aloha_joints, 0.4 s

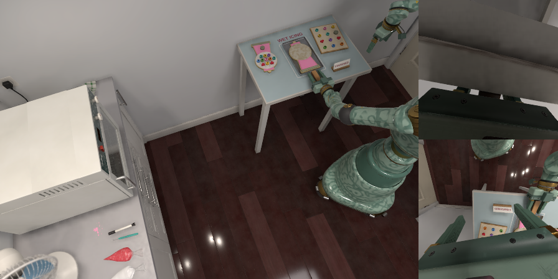R joints 105 31 -112 100 -107 87 -140, 454 -141 235, 0 0 -100, 0 100 0, 110. L joints 47 11 -100 47 99 52 -48, 603 72 21, 95 -30 -12, 30 95 0, 52. Torso joints 453. Base. Camera 42 1092 1428, 38 -19 -91, -58 -81 -8
[0.827, 0.199, -1.745, 0.819, 1.719, 0.915, -0.838, 0.47, 1.841, 0.547, -1.962, 1.752, -1.867, 1.512, -2.437, 1.00, 0.453, 0.000, 0.000, 0.000]

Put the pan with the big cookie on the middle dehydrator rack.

[0.832, 0.165, -1.747, 0.752, 1.710, 0.888, -0.791, 0.47, 1.840, 0.547, -1.962, 1.751, -1.867, 1.511, -2.438, 1.00, 0.453, 0.000, 0.000, 0.000]
